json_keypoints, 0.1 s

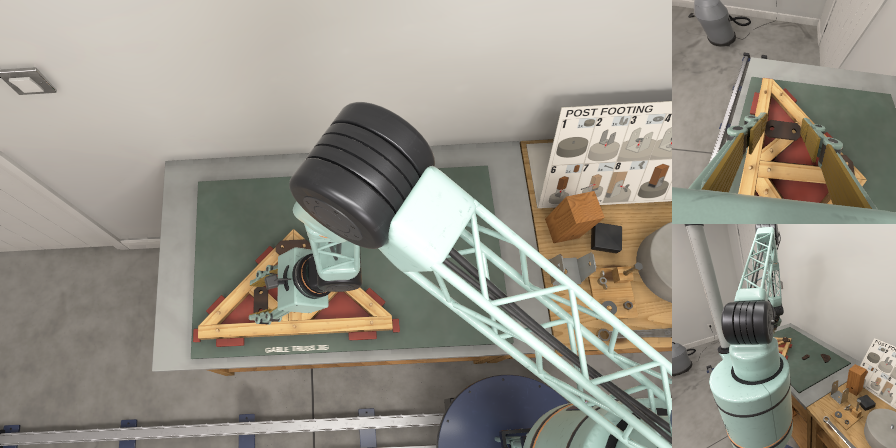R 430 699 120, 2 58 -81, 100 -5 -1, 68. Base. Camera 152 489 1408, 33 1 -94, -7 -100 -4
{"arm": {"points": [426.9, 628.9, 218.0, 385.6, 700.8, 120.7, 473.8, 696.5, 120.2]}, "base": [0.0, 0.0, 0.000]}

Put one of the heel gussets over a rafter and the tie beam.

{"arm": {"points": [411.3, 680.8, 215.5, 376.5, 752.9, 118.5, 452.4, 749.7, 118.6]}}
